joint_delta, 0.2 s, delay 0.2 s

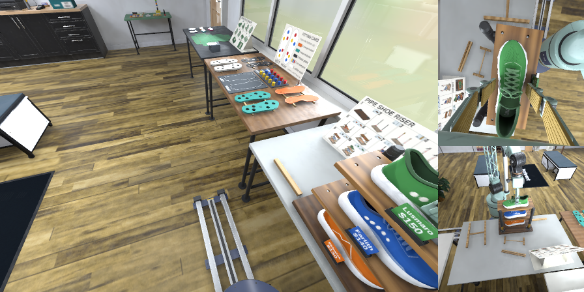R joints 6 -5 129 0 55 -60, 436 -41 416, 0 0 -100, -81 58 0, 90. Torso joints 23. Base. Head 37 48. Camera 43 258 731, 53 41 -74, 61 -80 0

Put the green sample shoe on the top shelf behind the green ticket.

R500475432500593499500 B500500500 E500500
